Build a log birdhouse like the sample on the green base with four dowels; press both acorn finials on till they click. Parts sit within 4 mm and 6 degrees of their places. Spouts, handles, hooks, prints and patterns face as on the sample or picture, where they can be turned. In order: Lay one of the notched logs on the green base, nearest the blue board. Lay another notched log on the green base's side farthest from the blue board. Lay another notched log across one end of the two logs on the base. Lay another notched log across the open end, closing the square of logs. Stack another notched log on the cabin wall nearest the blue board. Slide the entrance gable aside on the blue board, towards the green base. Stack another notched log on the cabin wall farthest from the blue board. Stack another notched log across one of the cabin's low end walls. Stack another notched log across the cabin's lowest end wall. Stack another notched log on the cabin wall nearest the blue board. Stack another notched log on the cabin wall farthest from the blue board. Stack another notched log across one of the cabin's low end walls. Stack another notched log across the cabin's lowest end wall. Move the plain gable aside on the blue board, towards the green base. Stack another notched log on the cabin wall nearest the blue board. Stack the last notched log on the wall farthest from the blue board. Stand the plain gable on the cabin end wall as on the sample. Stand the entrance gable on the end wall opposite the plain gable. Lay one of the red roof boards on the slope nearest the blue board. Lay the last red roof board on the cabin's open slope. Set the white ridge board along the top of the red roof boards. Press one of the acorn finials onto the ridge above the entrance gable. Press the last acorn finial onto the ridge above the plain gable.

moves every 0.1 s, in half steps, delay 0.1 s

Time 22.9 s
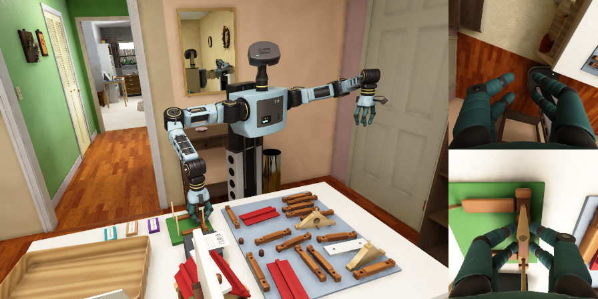C521 R467660476500600499594500535014t519485630i519515631m481515631r481485630e438574541 L668595565500600500420500441027t519522631i519478631m481478631r481522631e666564638

Rt500497500i500503500m500503500r500497500
Rt500497500i500503500m500503500r500497500
Ri500502500m500502500
hold
Ri500502500m500502500r500498500
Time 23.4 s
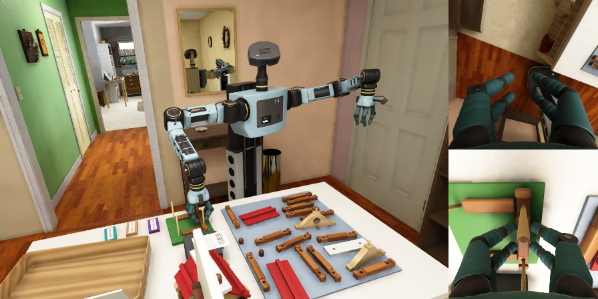C521 R466661476500600499594500535022t519481630i519519631m481519631r481481631e439574541 L668595565500600500420500441027t519522631i519478631m481478631r481522631e666564638

R501498502t500498500i500502500m500502500r500498500
Rt500498501i500502500m500502500
R501496502t500498501
R499482502r500499500
R499462502
R499422502
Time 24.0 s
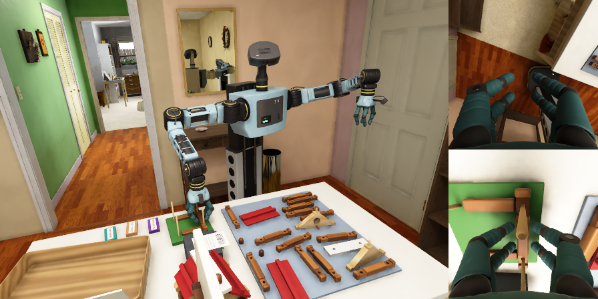C521 R467657476500600499594500535026t519479631i519521631m481521631r481479631e438573542 L668595565500600500420500441027t519522631i519478631m481478631r481522631e666564638

R504390501500502500500e491500526 Le501500496
R523376492500514500500e495500509
R547384482502528501500e507506481
R581420469502550501500
R610456456502568501500
